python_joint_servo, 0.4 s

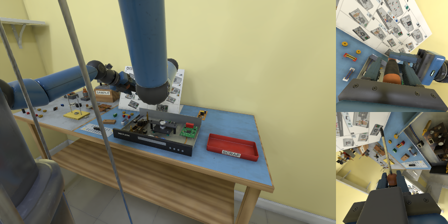R joints 25 9 90 53 -92 49, 541 -236 185, 40 70 -60, -78 -9 -62, 26. L joints -41 13 85 15 -43 -155, 527 -216 200, 51 -66 -55, -36 -74 56, 57. Torso joints 793. Base. Camera -269 -182 436, 87 -24 -43, -26 -97 1
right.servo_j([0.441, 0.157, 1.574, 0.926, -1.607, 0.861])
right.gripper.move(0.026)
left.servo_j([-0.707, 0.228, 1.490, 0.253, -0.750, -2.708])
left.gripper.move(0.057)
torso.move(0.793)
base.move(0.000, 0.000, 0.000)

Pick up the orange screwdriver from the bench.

right.servo_j([0.441, 0.156, 1.575, 0.927, -1.607, 0.862])
right.gripper.move(0.022)
left.servo_j([-0.708, 0.226, 1.490, 0.253, -0.747, -2.708])
left.gripper.move(0.007)
